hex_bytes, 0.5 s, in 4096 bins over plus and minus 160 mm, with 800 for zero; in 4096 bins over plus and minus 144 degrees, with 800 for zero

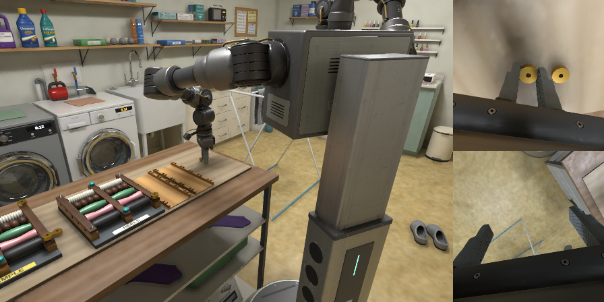R 379 129 1167, 0 100 0, -93 0 -36, 110. L -93 544 1142, 0 100 1, -33 0 94, 23. Base. Camera 582, 0 40 92, 100 -1 0

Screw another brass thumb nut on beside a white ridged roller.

800800800800800800000B1D7714E9802802619FFC800800800
